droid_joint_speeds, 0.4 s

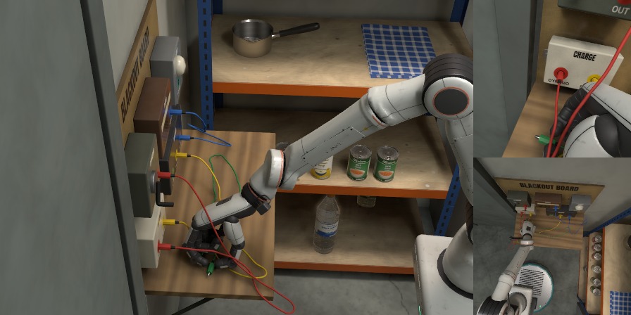R joints 5 21 116 73 24 -70, 673 70 4, 2 41 -91, 100 -8 -1, 3, tips 25 49 155, 25 85 157, 9 61 105, -14 57 94, -31 56 84. Torso joints 481. Base. Camera 492 1005 1160, 10 -75 -65, -99 -14 1

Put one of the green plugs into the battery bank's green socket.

[0.00, 0.02, 0.00, 0.07, -0.01, -0.07, 1.00, 0.000, 0.010, 0.000, 0.001, -0.014, 0.001, 0.000, 0.000, 0.000, 0.000, 0.000, 0.000, 0.000, 0.000, 0.000, 0.000, 0.000, 0.000, 0.000]
